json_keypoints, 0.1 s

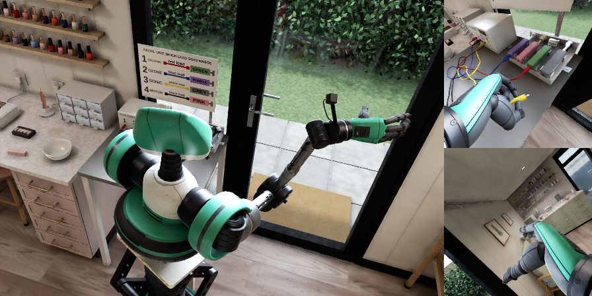R 486 -395 705, 100 0 -5, 1 -98 22, 96, tips 15 -12 123, 21 106 124, 4 106 125, -13 107 122, -28 104 102. L 507 326 55, 35 -11 -93, -2 -99 11, 0, tips 18 -36 105, 19 -57 107, 7 -46 62, -10 -43 56, -22 -42 51. Base. Camera -505 -614 1294, 59 48 -65, 67 -74 6
{"right": {"points": [366.6, -395.4, 711.4, 485.7, -338.7, 692.7, 487.1, -451.9, 718.1], "thumb": [14.9, -12.0, 123.1], "index": [21.1, 105.6, 124.2], "middle": [3.9, 106.3, 125.3], "ring": [-12.5, 106.7, 121.6], "little": [-28.1, 104.4, 102.2]}, "left": {"points": [465.2, 339.0, 166.8, 507.0, 316.0, 56.2, 507.5, 336.2, 54.1], "thumb": [17.9, -35.9, 105.3], "index": [18.7, -56.8, 106.8], "middle": [6.7, -45.6, 62.2], "ring": [-10.2, -43.1, 55.7], "little": [-22.5, -42.3, 50.7]}, "base": [0.0, 0.0, 0.000]}

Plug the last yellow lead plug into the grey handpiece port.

{"right": {"points": [366.4, -395.4, 711.4, 485.6, -338.7, 692.7, 487.0, -451.9, 718.1]}, "left": {"points": [478.8, 336.7, 161.7, 524.0, 323.5, 50.9, 519.9, 343.0, 48.6], "thumb": [20.9, -56.9, 92.3], "index": [22.9, -36.9, 92.8], "middle": [6.7, -45.6, 62.3], "ring": [-10.3, -43.3, 55.5], "little": [-22.2, -42.2, 50.9]}, "base": [0.2, 0.1, 0.000]}
